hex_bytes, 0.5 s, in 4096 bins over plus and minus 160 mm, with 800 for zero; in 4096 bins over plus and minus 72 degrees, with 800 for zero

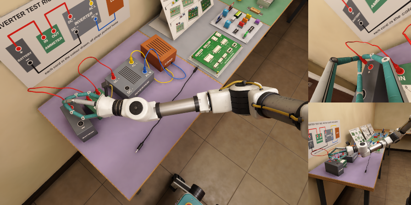R -314 668 346, -96 19 18, 23 94 24, 7, tips 0 -7 198, 14 8 200, -6 4 198. Base. Camera 819, 3 88 47, 100 -3 0

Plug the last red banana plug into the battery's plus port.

7FF7F77F5800800800FFF800800800800800800800800800800800800
